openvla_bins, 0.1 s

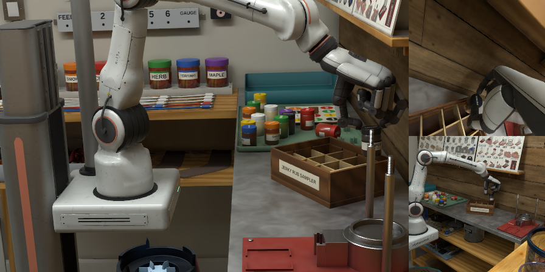R 358 -14 1386, 15 95 28, 94 -5 -33, 19, tips 24 38 155, 25 94 157, 9 64 89, -14 61 80, -32 59 73. Base. Camera 509, -4 -96 -26

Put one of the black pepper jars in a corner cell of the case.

128 130 129 130 128 127 8 128 128 128 128 128 128 128 128 128 128 128 128 128 128 128 128 128 128
